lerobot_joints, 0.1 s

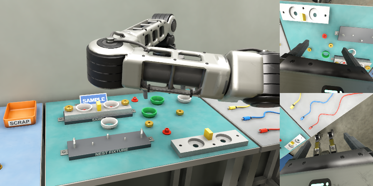R joints 117 34 -91 104 -64 98 -109, 388 -110 279, 0 0 -100, 0 -100 0, 110. L joints 54 94 -46 118 101 -93 39, 324 394 160, 2 -10 -100, -22 97 -10, 110. Torso joints 426. Base. Camera -422 438 491, 91 4 -41, 6 -100 4
{"right_j1.pos": 117.5, "right_j2.pos": 34.2, "right_j3.pos": -91.4, "right_j4.pos": 103.6, "right_j5.pos": -64.5, "right_j6.pos": 98.1, "right_j7.pos": -109.0, "right_grip.pos": 100, "left_j1.pos": 54.4, "left_j2.pos": 93.8, "left_j3.pos": -46.1, "left_j4.pos": 118.2, "left_j5.pos": 100.6, "left_j6.pos": -93.0, "left_j7.pos": 38.8, "left_grip.pos": 100, "t1.pos": 426.5, "forward.pos": 0.0, "left.pos": 0.0, "turn_left.pos": 0.0}

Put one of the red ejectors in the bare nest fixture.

{"right_j1.pos": 117.5, "right_j2.pos": 34.1, "right_j3.pos": -91.4, "right_j4.pos": 103.5, "right_j5.pos": -64.4, "right_j6.pos": 98.2, "right_j7.pos": -109.0, "right_grip.pos": 100, "left_j1.pos": 55.1, "left_j2.pos": 90.0, "left_j3.pos": -47.0, "left_j4.pos": 118.9, "left_j5.pos": 98.1, "left_j6.pos": -94.2, "left_j7.pos": 38.3, "left_grip.pos": 100, "t1.pos": 425.6, "forward.pos": -0.1, "left.pos": 0.0, "turn_left.pos": 0.0}
